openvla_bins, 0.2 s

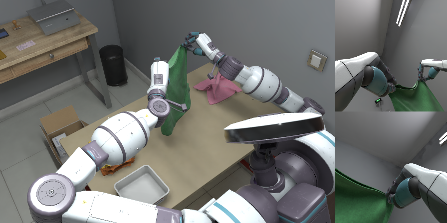R 86 -317 1458, -68 -17 72, -23 -87 -42, 0, tips 20 49 153, 31 57 153, 6 62 154. L -21 -175 1263, 2 -31 95, 6 95 31, 0, tips 20 -47 154, 32 -61 154, 6 -62 155. Base. Camera 1307, -5 -71 -70

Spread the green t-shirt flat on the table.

126 117 124 138 136 120 0 128 128 128 128 128 128 128 128 128 138 137 130 128 128 129 0 128 128 128 128 128 128 128 128 128 128 128 128
